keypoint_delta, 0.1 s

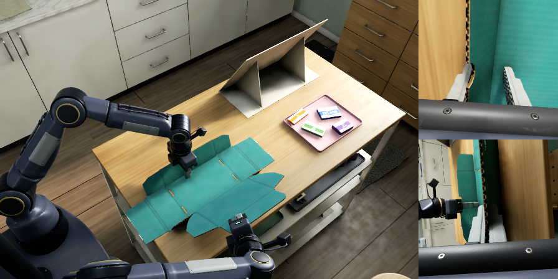R 78 894 451, -8 56 83, 37 79 -49, 2. L -94 1047 717, 0 100 0, 59 0 -81, 40. Base. Camera 1928, 0 77 63, 100 0 0

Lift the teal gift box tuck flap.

R501501500484469520514532480 L501500500487500516510499484 B500500500
